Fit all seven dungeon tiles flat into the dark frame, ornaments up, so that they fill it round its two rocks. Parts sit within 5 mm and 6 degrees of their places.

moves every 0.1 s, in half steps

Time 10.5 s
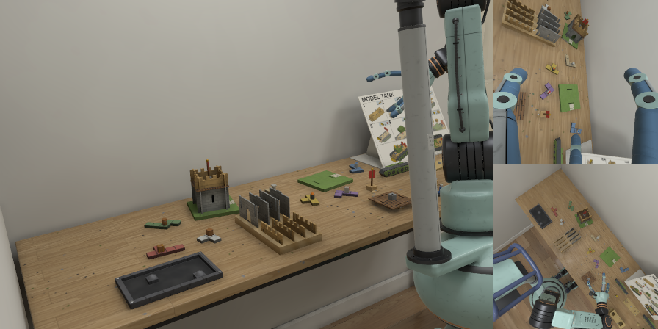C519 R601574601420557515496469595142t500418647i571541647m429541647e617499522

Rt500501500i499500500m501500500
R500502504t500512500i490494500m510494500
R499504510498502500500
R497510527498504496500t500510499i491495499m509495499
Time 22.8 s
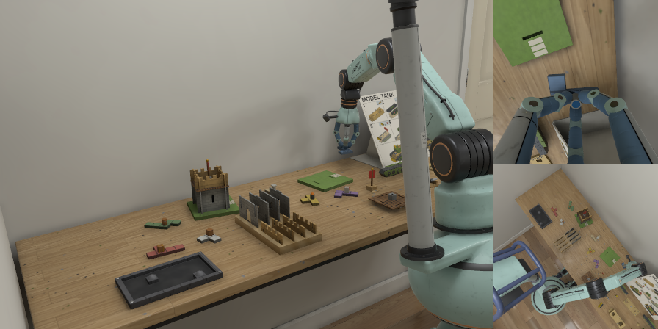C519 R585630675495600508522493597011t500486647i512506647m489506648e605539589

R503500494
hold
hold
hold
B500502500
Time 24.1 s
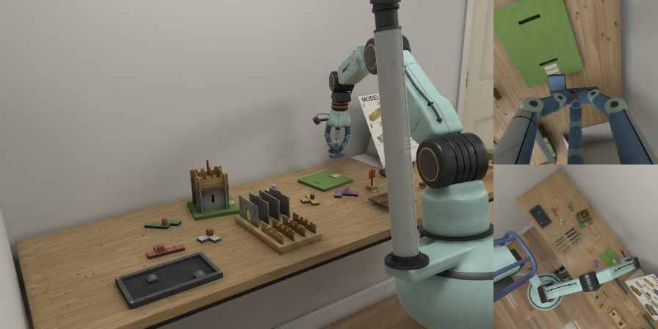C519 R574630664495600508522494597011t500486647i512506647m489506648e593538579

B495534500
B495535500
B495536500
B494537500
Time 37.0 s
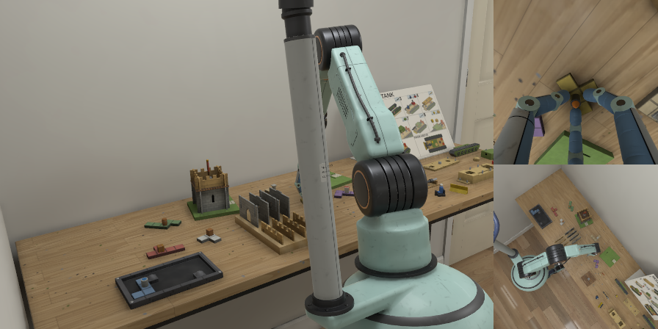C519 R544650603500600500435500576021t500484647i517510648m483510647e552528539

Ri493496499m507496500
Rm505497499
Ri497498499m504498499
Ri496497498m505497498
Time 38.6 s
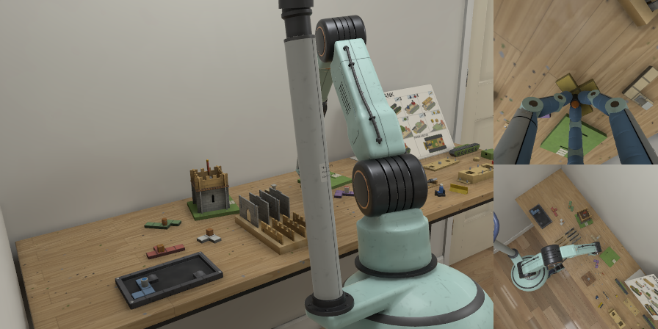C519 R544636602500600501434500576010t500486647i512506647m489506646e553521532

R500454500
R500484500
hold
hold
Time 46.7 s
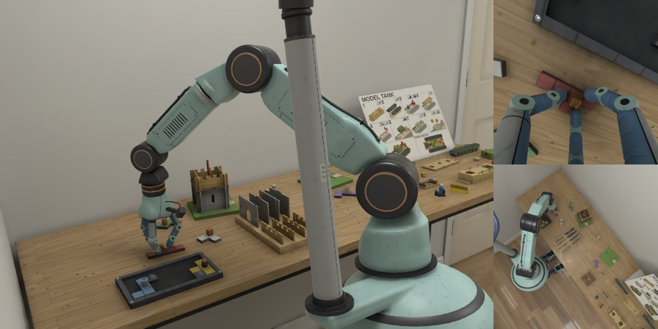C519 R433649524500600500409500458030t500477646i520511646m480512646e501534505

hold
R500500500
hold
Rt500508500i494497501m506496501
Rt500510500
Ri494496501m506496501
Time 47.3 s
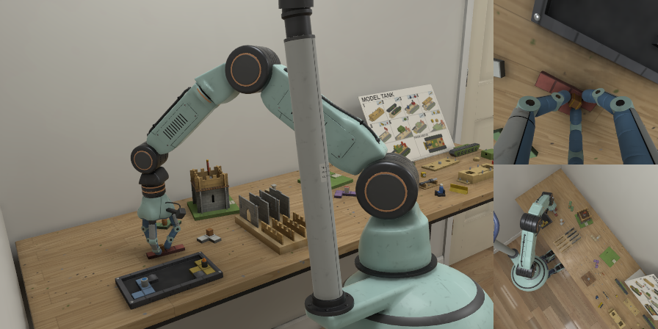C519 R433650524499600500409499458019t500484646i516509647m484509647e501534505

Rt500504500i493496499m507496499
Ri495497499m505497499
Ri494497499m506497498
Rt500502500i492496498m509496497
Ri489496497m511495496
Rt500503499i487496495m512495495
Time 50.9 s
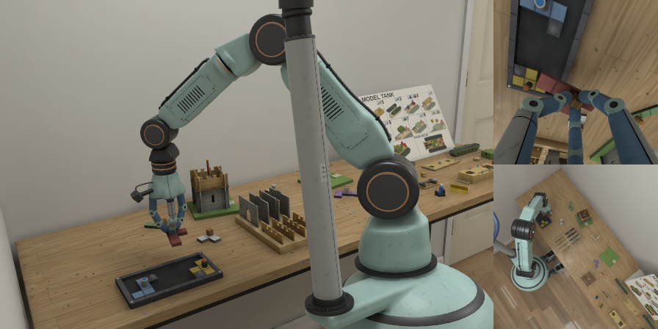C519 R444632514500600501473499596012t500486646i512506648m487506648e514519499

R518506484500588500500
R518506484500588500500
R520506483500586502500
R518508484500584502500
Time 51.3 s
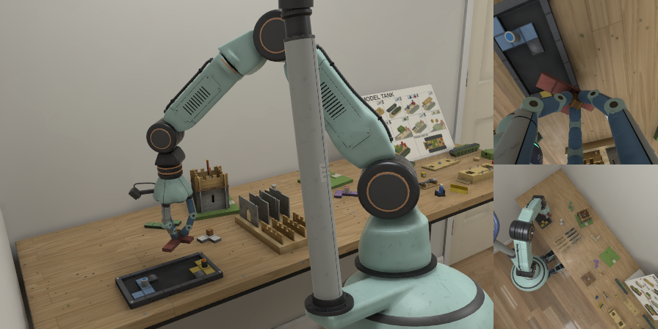C519 R449633511500600501538499592012t500486646i512506648m487506648e516517497

R518508486500582500500
R516512486500576500500
R513514488500558500500
R509516491500542500500
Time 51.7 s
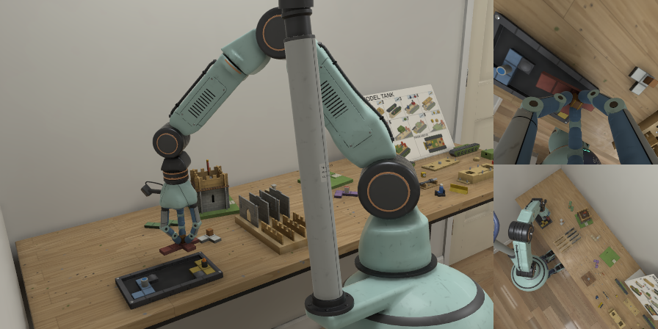C519 R452635508501600501578499563012t500486646i512506648m487506648e517516496

R503514496500524500500
R502510500
hold
R500502500
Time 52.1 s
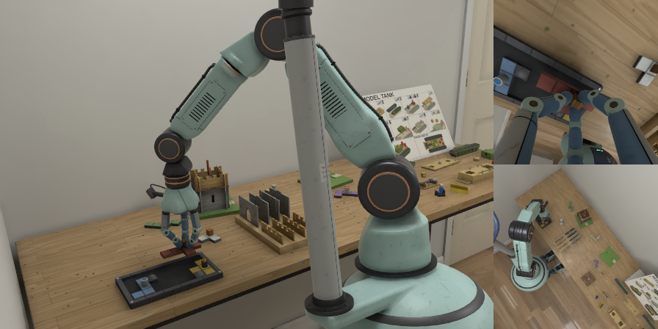C519 R453638507501600501586499550012t500486646i512506648m487506648e516517497

hold
hold
R500504500500502500500
R500510500
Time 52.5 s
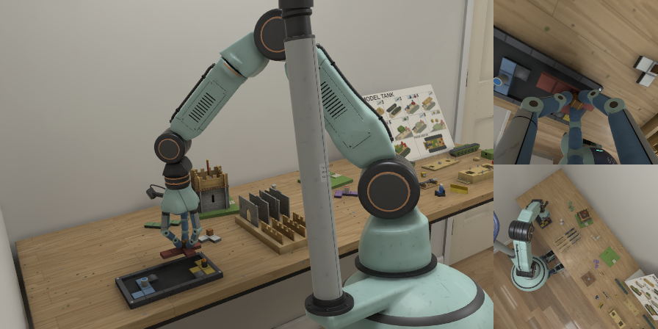C519 R453638507501600501587499550012t500486646i512506648m487506648e516517497

R500518500
R500524500500500502500
R500526500
R500522500
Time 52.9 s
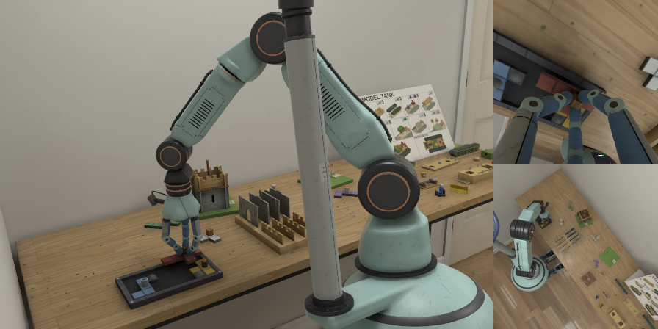C519 R453643507500600501587499550012t500486646i512506648m487506648e514519497

R500512500
hold
hold
hold
R500500500500498498500
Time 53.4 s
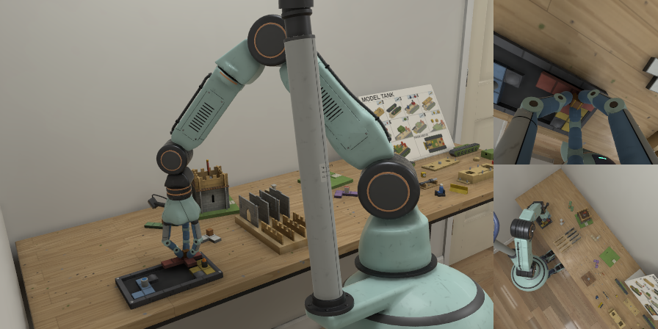C519 R453645507500600501587499550012t500486646i512506648m487506648e513520498

R500502500498498496500
R500506500
R500510500
R500510500
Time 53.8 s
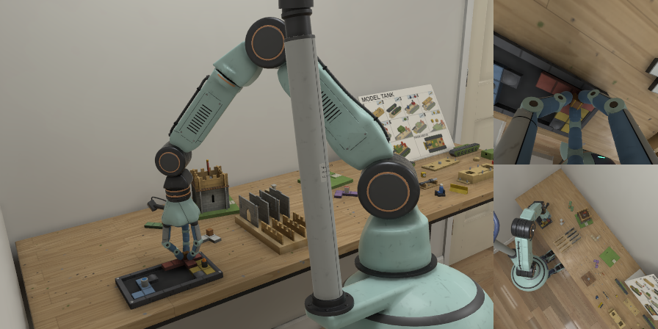C519 R453646507502600500586498550012t500486646i512506648m487506648e512521498

R500508502
R502508504
R502508504
hold
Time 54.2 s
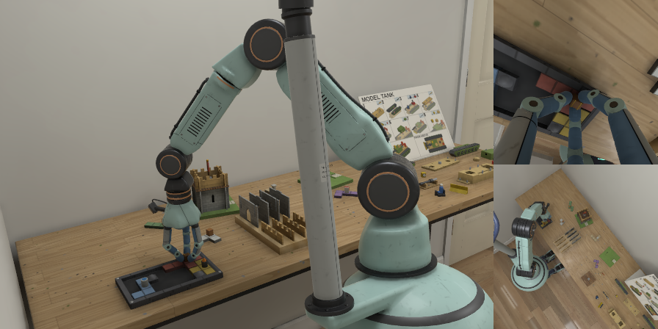C519 R453648508502600500586499550011t500486647i512506648m487506648e511522499

hold
Rt500501500i498500499m502500499
Rt500501500i499500500m501500500
R500500500t500499500i501500500m499500500
Rt500497500i502502500m498501500
R500494500t500495499i504503499m496503499
R502486502t500490500i509507499m492506499
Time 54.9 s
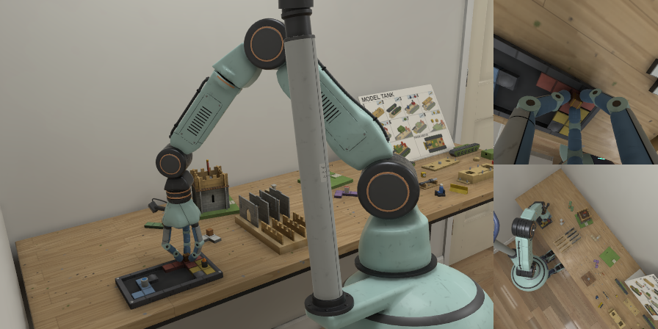C519 R453647508502600500586498550020t500481647i515508648m484508647e511521499

R507470507502498504500t500494500i507505499m494505499
R518454514503492508500i504503499m497503499
R536446528505480511500m500501500
R556446544512470517500
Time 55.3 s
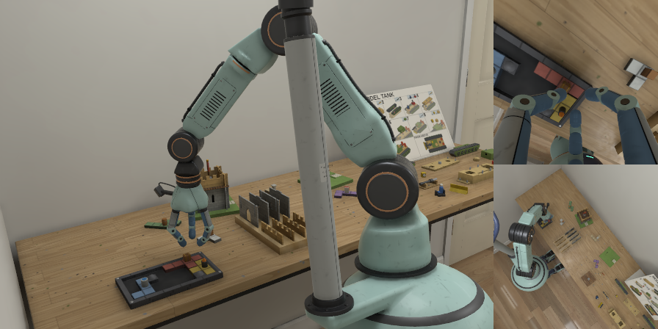C519 R458637513494600503581503559031t500476647i521512646m479512647e520515498

R576450559517462520500
R587458570520456518500
R592462576524454511500
R592464576525452503500
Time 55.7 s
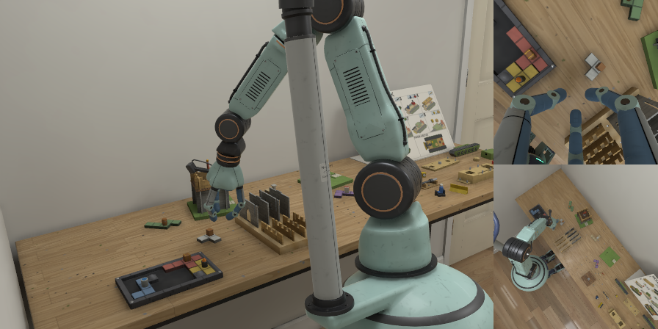C519 R475629526480597513560502580031t500476647i521512646m480512647e543505495

R592470576524452495500
R592478577523454489500
R594484581520454485500
R594490581520454481500
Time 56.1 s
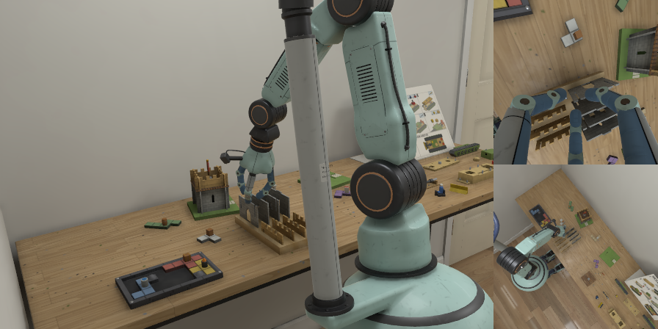C519 R498623546479595522523483596031t500476647i521512646m480512647e555501491

R594496581520454479500
R594498581519454477500
R594500581519454476500
R595502583517454476500
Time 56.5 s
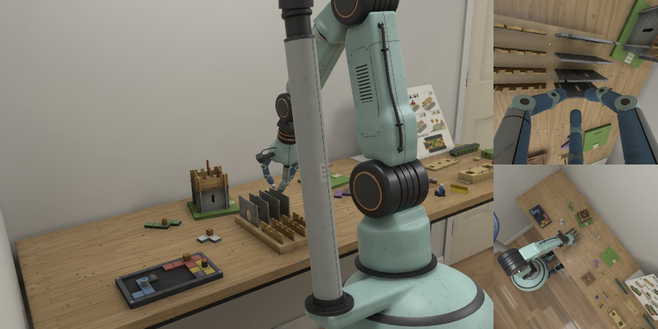C519 R516623561484595528490470595031t500476647i521512646m480512647e557501491

R595508583511454474500
R595514583507454473500
R593522583505454473500
R592528581503454473500
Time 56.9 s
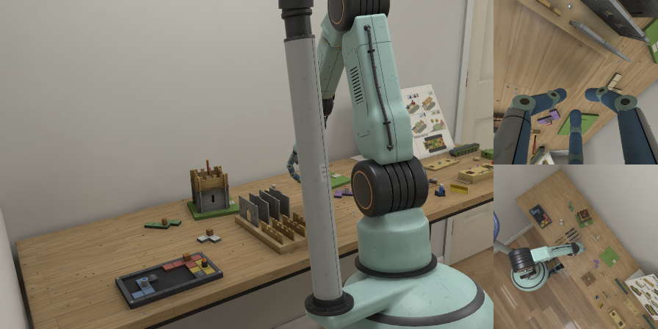C519 R539626581491595530448470580031t500476647i521512646m480512647e556503500

R592532581499454474500
R593534583493454477500
R590534582485454480500
R586532578482456482500
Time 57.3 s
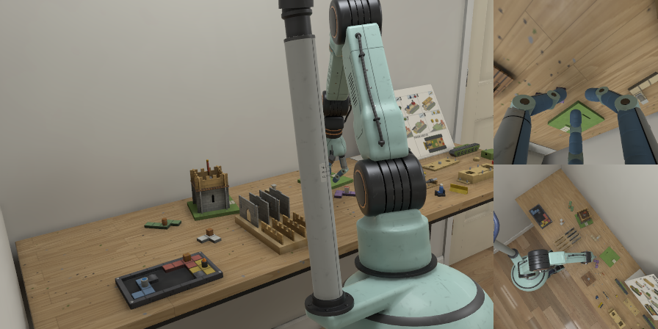C519 R556632596497597522422483561031t500476647i521512646m480512647e558511519

R579528571478460487500
R568524562477464491500
R556520550479470494500
R539516536486480498500
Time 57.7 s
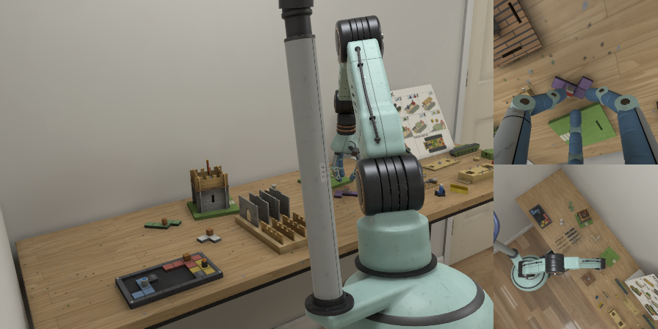C519 R573638610499600504407498536031t500476647i521512646m480512647e564523536

R525510521492488497500
R514504512496494498500
R505502505498496500500
hold
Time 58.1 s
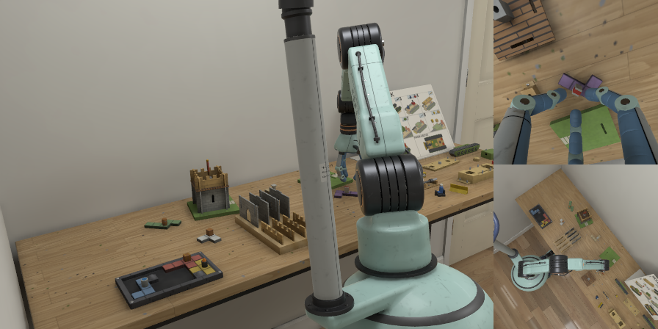C519 R576639612500600500405500532031t500476647i521512646m480512647e566528540

hold
hold
R495512505500502500500
R493528507500502498500
R495536507
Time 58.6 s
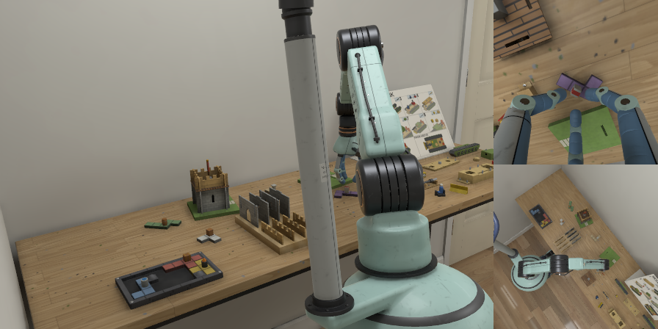C519 R575642613500600500405500532031t500476647i521512646m480512647e566530542

R498536502
R500532500
R500526500
R500514500
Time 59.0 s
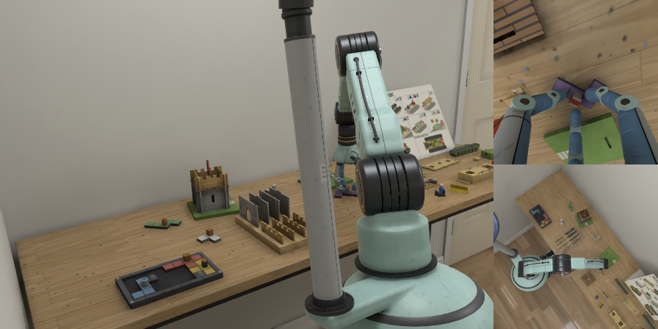C519 R574649614501600500405500533031t500476647i521512646m480512647e566533545

hold
hold
Rt500510500i494497501m507496500
Rm506496501
Ri494496501m507496500
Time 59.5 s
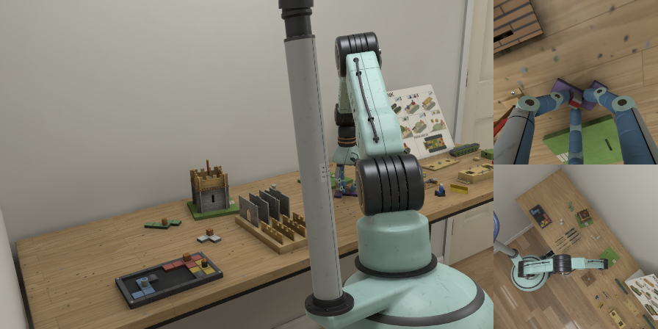C519 R574650614501600500405500533021t500484647i517510647m484509647e566533545

Ri493496499m506497499
hold
Ri491495498m508496498
Rt500503499i490495497m510495497
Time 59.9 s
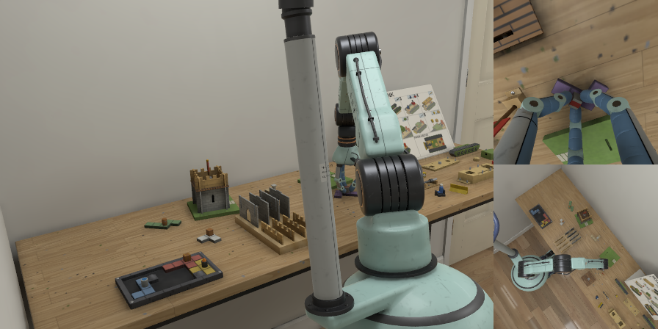C519 R574649614501600500405500533015t500485647i515508648m486508648e566533545

Ri489495497m511496497
Rt500505498i487495495m513496495
Rt500506497i485495493m515496493
Rt500507496i485496493m515497493
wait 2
R500492500
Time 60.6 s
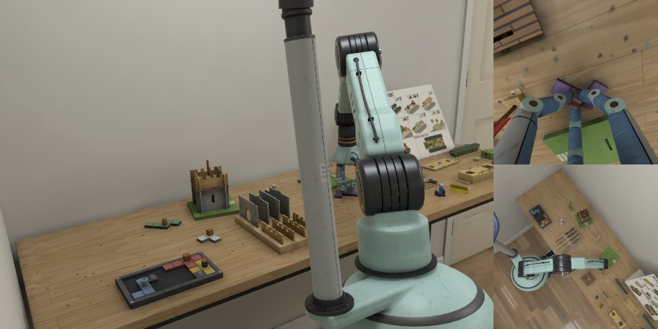C519 R574649614500600500405500533013t500486647i514507649m487506648e566533545

R500478500
R500452500
R500430500
R502422500
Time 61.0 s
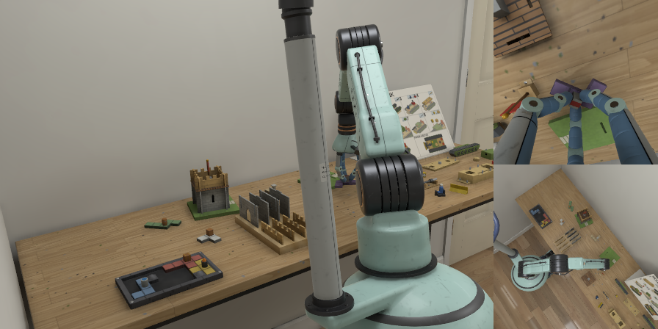C519 R574638614501600501405500533013t500486646i514507649m487507648e565529541

R502428498
R500454500
hold
hold
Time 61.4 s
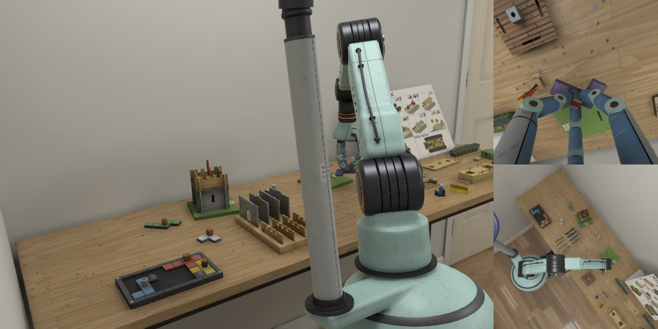C519 R575630614501600500405500532013t500486646i514507649m487507648e565525537

hold
R495498495
R486496488500502500500
R470494471500506500500
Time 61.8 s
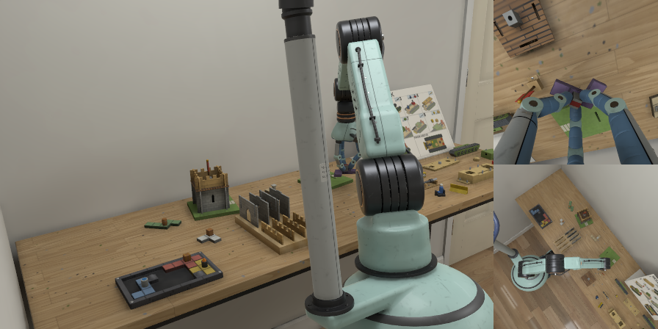C519 R572629612501600500406500534013t500486646i514507649m487507648e565524536

R457490457500510500500
R438484439500512500500
R424480425500514502500
R417478417500514502500
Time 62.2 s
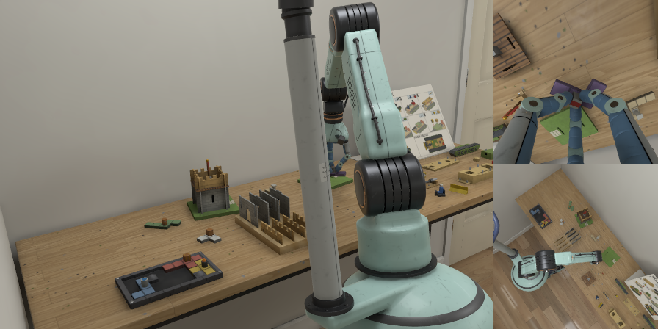C519 R561626600500600501409500541013t500486646i514507649m487507648e559516526

R411478412500516502500
R409480410500516500500
R411482410498516500500
R411484412498516502500
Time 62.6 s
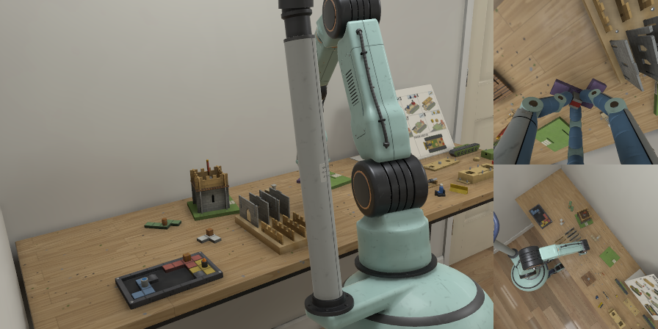C519 R539621578501600501415500553013t500486646i514507649m487507648e554507510

R409488410500516502500
R411494410500516502500
R409498410500518504500
R409500410500518504500
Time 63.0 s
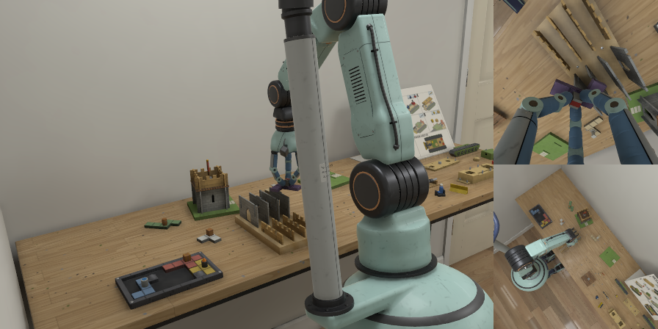C519 R519620558500600503423498564013t500486646i514507649m487507648e553503498

R409502412500516502500
R409502412498516502500
R409502412498516502500
R409506412500516504500
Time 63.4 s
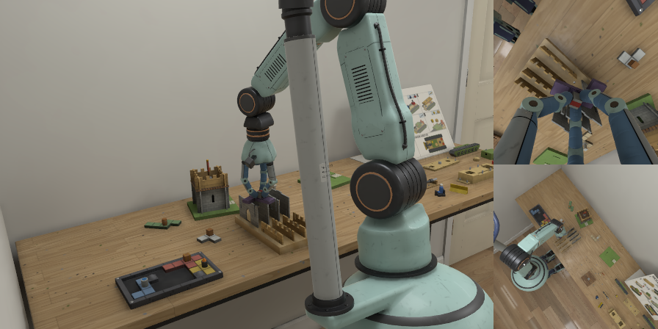C519 R499620539500600504431497573013t500486646i514507649m487507648e552502494

R409512412500516504500
R409520412498516502500
R409526412498516502500
R409530412498516504500
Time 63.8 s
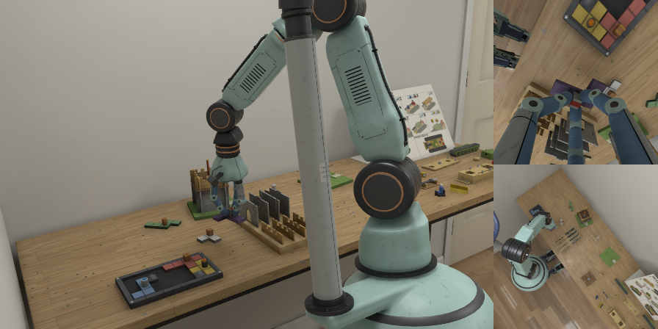C519 R483624522500600505440496580013t500486646i514507649m487507648e544504494

R409530410498516504500
R413530416500516502500
R416530420500516502500
R425528429498512502500
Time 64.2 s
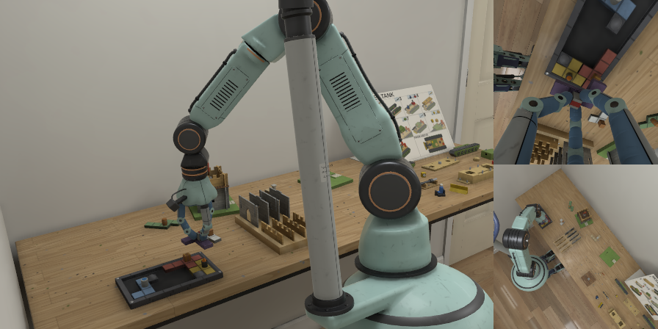C519 R462631501500600506451495587013t500486646i514507649m487507648e528509493

R441526445498510502500
R457526461498508502500
R473522475498504502500
R488516487
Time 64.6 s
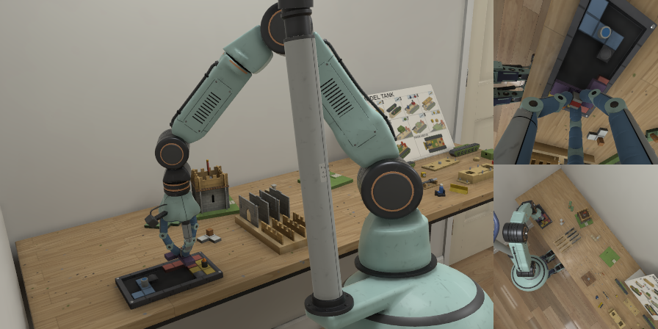C519 R454636494499600505455495589013t500486646i514507649m487507648e519514491

R496512497
hold
hold
R500500500
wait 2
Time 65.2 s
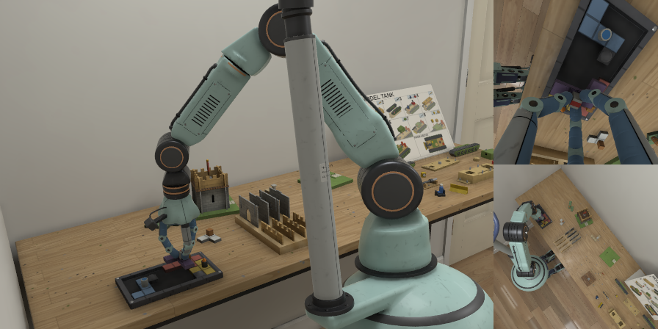C519 R454638493499600505455495589013t500486646i514507649m487507648e517515491

R500504500502502500500
R502510502
R502518500
R500524500
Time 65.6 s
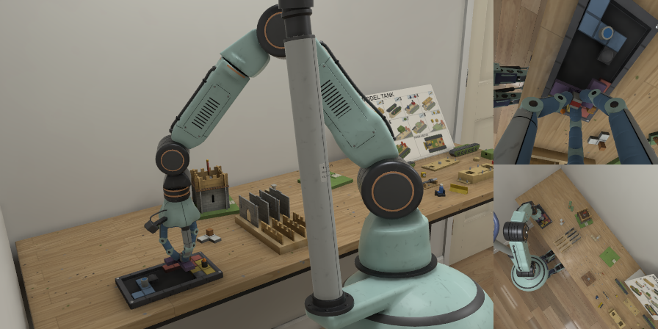C519 R454640493499600506456495589013t500486646i514507649m487507648e516515491

R500526500
R500524500
R500514500
hold
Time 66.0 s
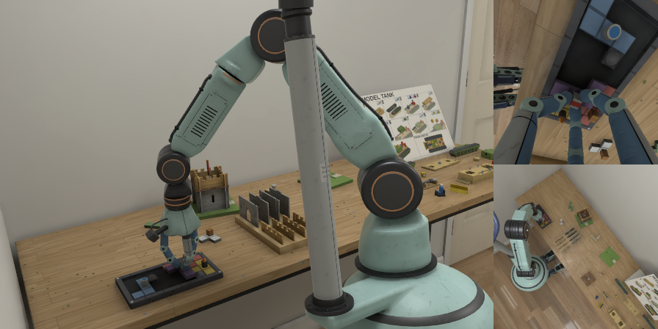C519 R454645493499600506456495589013t500486646i514507649m487507648e513517491

hold
R500504500
R500508500
R502510500
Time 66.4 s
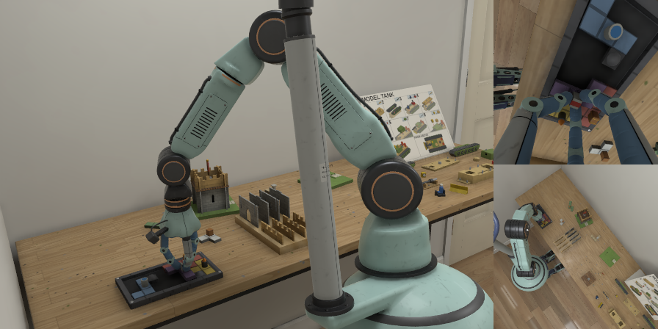C519 R454646493499600506456495589013t500486646i514507649m487507648e513518491

R504508502
R502508502500498502500
R500506502
R500504500
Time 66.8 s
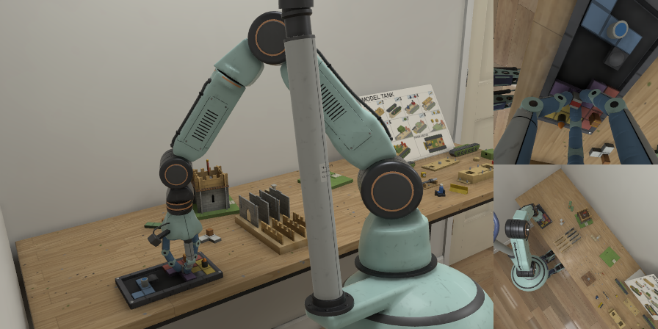C519 R454647494498600506455494589013t500486646i514507649m487507648e512518491

hold
hold
hold
Rt500500501i498499499m501499499
Rt500499500i499500500m501500500
